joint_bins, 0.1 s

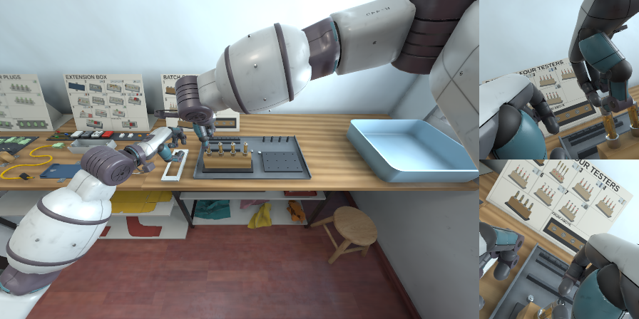R joints 139 14 -113 106 64 -71 100, 720 124 152, 0 -2 -100, 100 -3 0, 5, tips 24 40 133, 26 76 135, 9 54 93. L joints 39 42 -7 128 37 -50 32, 703 218 134, 45 -40 -80, -85 7 -51, 10, tips 24 -36 133, 26 -80 135, 9 -54 92. Torso joints 392. Base. Head 0 45. Camera 231 0 545, 71 0 -71, 0 -100 0

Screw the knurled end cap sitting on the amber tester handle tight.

127 134 126 127 132 151 93 9 128 128 128 128 128 128 128 128 128 127 128 128 128 128 129 128 22 128 128 128 128 128 128 128 128 128 129 128 128 128 128 128
